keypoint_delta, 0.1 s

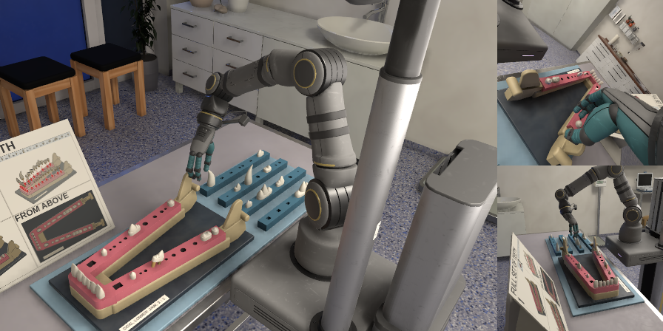R -77 636 948, 0 100 0, -47 0 -88, 31, tips 12 18 105, 20 61 106, 5 61 106. Base. Camera 1608, 4 54 84, 100 -7 0

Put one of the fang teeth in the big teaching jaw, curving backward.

R499497537517500491481500509t500500500i500499500m500500500
